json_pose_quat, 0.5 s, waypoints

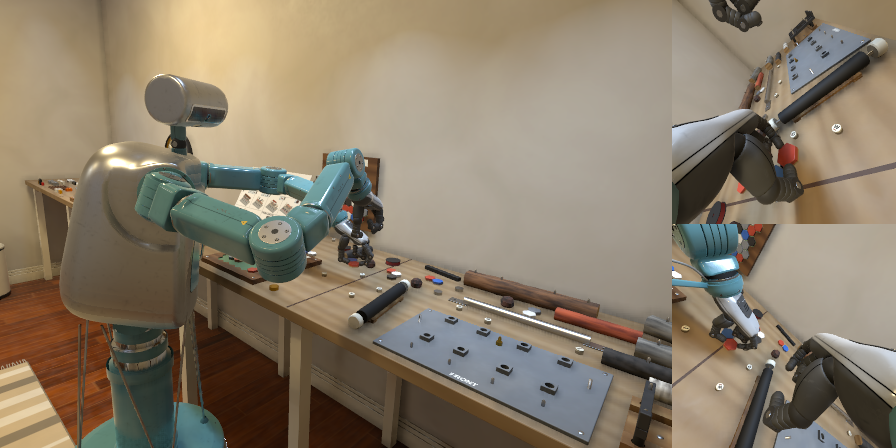R 582 -222 189, 4 2 -100, 88 48 4, 23, tips 17 21 106, 16 73 107, 6 44 74. L 608 -82 62, 4 -3 -100, -77 63 -5, 16, tips 17 -25 107, 18 -67 108, 6 -44 63. Base. Camera 199 -1125 446, 30 93 -22, 95 -30 5
{"right": {"position": [0.582, -0.222, 0.189], "rotation": [0.011, 0.512, 0.859, 0.020], "gripper": 0.023, "thumb": [0.017, 0.021, 0.106], "index": [0.016, 0.073, 0.107], "middle": [0.006, 0.044, 0.074]}, "left": {"position": [0.608, -0.082, 0.062], "rotation": [0.013, -0.428, 0.904, -0.021], "gripper": 0.016, "thumb": [0.017, -0.025, 0.107], "index": [0.018, -0.067, 0.108], "middle": [0.006, -0.044, 0.063]}, "base": [0.000, 0.000, 0.000]}

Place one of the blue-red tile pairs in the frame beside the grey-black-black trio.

{"right": {"rotation": [0.011, 0.512, 0.859, 0.019], "thumb": [0.017, 0.020, 0.107]}, "left": {"position": [0.508, 0.065, 0.081], "rotation": [0.001, -0.151, 0.988, -0.022], "gripper": 0.001, "thumb": [0.018, -0.035, 0.103], "index": [0.019, -0.056, 0.103]}}
